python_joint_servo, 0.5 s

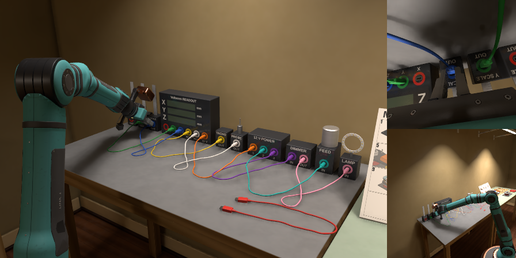R joints -51 15 99 -51 31 68, 673 619 47, 72 26 -65, -34 94 0, 16. Camera 23 -783 561, 50 80 -34, 84 -54 -3
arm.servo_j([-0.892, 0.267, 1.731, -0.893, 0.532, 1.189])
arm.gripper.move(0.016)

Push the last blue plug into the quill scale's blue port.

arm.servo_j([-0.892, 0.265, 1.732, -0.890, 0.534, 1.186])
arm.gripper.move(0.026)
